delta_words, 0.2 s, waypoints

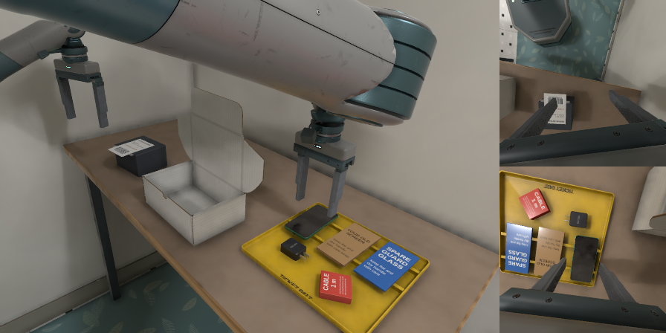R 171 429 661, 0 100 0, -70 0 72, 80. L -470 339 939, 0 100 0, -89 0 46, 128. Base. Camera 502, 2 46 89, 100 -4 0

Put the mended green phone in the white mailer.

R left 1 down 1 away 1 tipaway 0 L right 0 B500500500
